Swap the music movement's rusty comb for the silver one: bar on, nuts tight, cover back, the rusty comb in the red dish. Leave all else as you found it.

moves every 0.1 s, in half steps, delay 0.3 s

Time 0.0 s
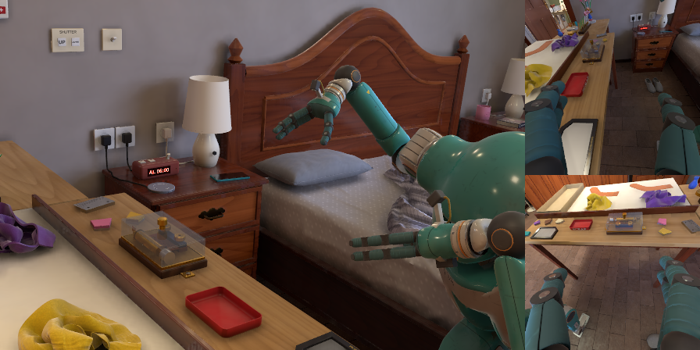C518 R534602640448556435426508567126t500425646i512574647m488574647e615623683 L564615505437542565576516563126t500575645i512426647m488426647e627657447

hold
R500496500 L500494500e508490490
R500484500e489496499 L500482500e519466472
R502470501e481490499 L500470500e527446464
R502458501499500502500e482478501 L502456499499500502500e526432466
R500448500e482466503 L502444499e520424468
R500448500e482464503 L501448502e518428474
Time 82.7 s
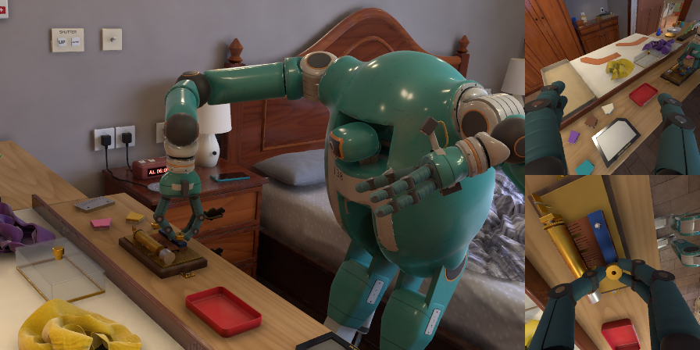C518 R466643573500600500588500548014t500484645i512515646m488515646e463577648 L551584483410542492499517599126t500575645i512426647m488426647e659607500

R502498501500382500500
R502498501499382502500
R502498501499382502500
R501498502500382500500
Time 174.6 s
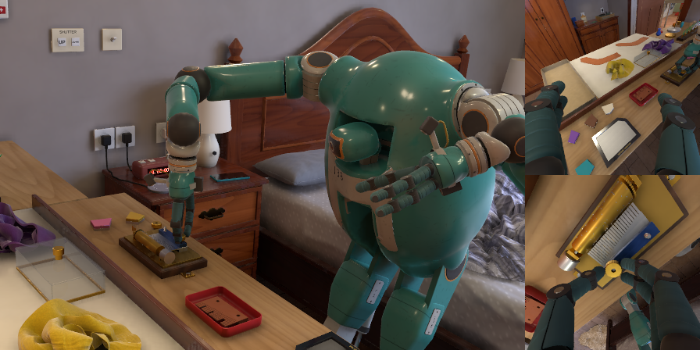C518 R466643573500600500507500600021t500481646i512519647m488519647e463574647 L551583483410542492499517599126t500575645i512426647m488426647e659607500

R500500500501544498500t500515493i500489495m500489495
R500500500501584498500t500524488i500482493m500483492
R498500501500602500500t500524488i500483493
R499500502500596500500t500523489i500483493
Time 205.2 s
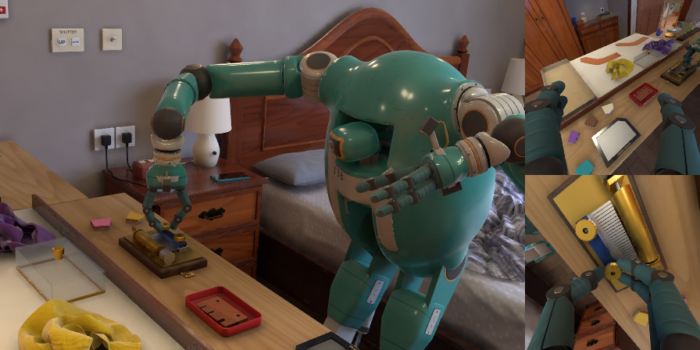C518 R457644586500600500400500492015t500482645i512514646m488515646e463575660 L551584483410542492499517599126t500575645i512426647m488426647e659607501

R499500498499618498500
R499500498500618500500
R499500498502618499500
R499500498499618498500
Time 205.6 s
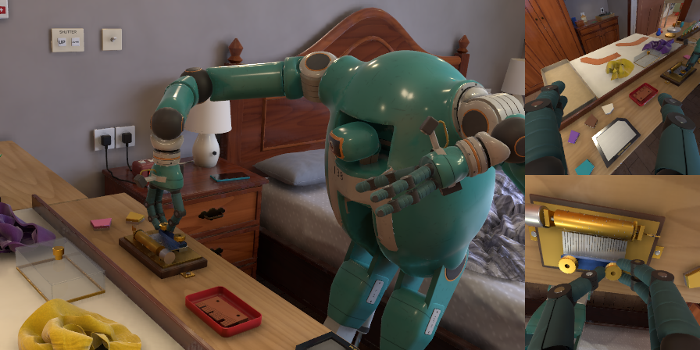C518 R457644586500600500431500573015t500483645i512514646m488515646e464577660 L551583483410542492499517599126t500575645i512426647m488426647e659607501

R499500498499618498500
R499500498499618498500e500502500
R499500498500618500500
R499500498500618500500
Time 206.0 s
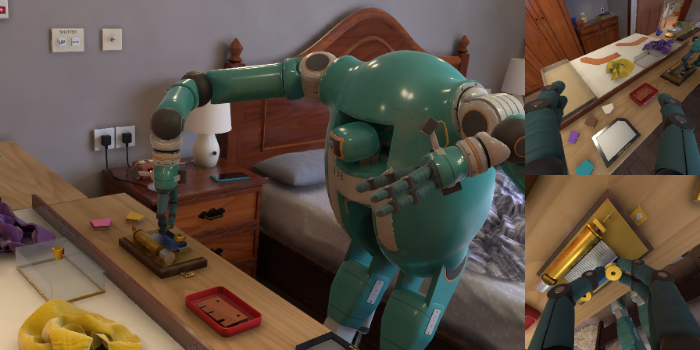C518 R456644586500600500514500599015t500483645i512514646m488515646e464579660 L551584483410542492499517599126t500575645i512426647m488426647e659607501

R498500499499618498500
R498500501499618498500
R500500500500618500500
R500500500500618500500
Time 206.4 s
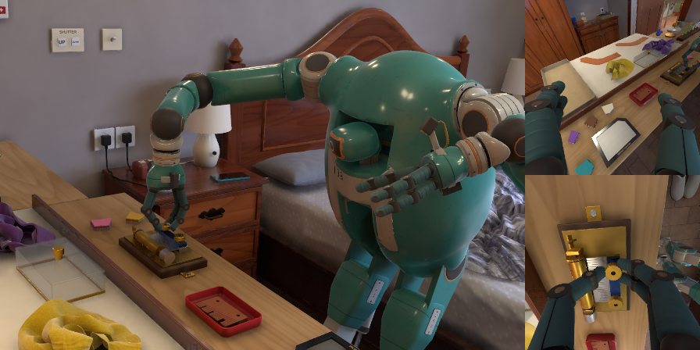C518 R456644586500600500580500560015t500483645i512514646m488515646e464580660 L551584483410542492499517599126t500575645i512426647m488426647e659607501

R500500500499618498500
R500500500499618498500
R500500500500618500500t500508497i500494498m500493498
R500500500500618500500t500501500i500499500m500499500
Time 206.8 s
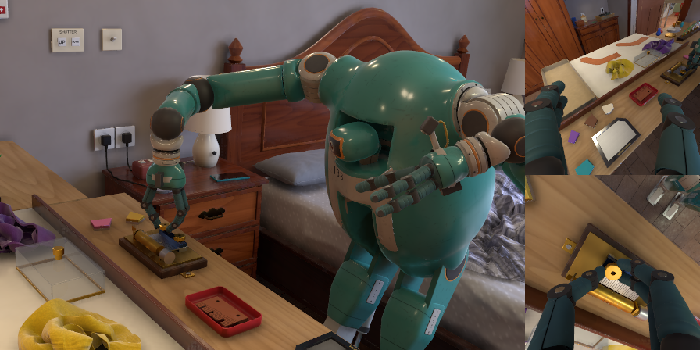C518 R456644586500600500594500465015t500483645i512514646m488515646e465583660 L551584483410542492499517599126t500575645i512426647m488426647e659607500

R500500500499592498500t500498500i500501500m500501500
R498502501499544498500t500498500i500503500m500503500
R498502501t500497500i500504500m500504500
Rt500495500i500507500m500506500
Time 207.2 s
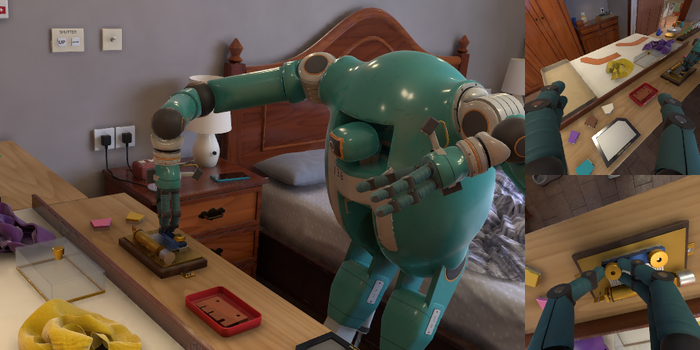C518 R456644586500600500541500409016t500482645i512515646m488515647e466586661 L551583483410542492499517599126t500575645i512426647m488426647e659607500

Rt500495500i500507500
Rt500498500i500505500m500504500
R500500500501476502500i500502500
R500498500501430502500
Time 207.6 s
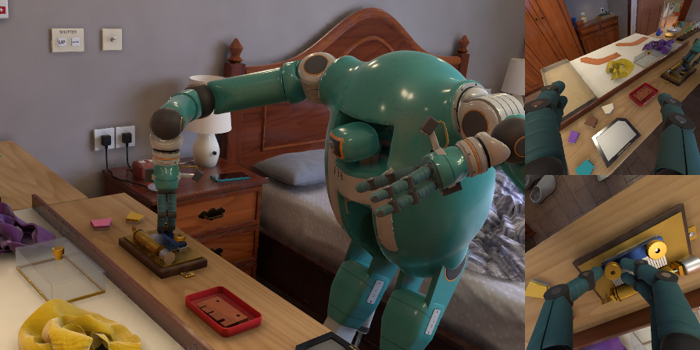C518 R456644586500600499523499403026t500477645i512520647m488520647e466587661 L551584483410542492499517599126t500575645i512426647m488426647e659607500

R500494500500396500500
R499494498500384500500
R499496498501382502500
R499498498501384502500
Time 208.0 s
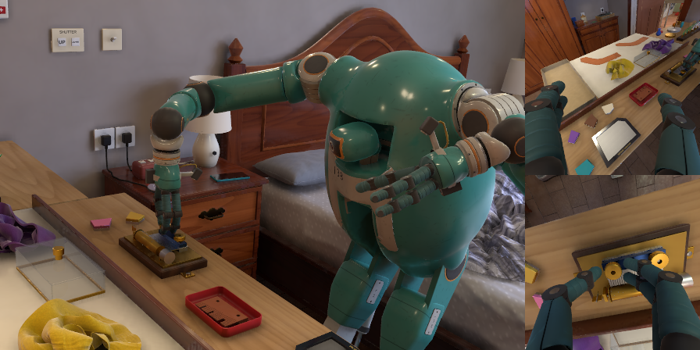C518 R456644586500600500555500417030t500476645i512523647m488523647e466586661 L551584483410542492499517599126t500575645i512426647m488426647e659607501

R499496498501384502500
R500498500501382502500
R500500500500382500500
R499500498500382500500
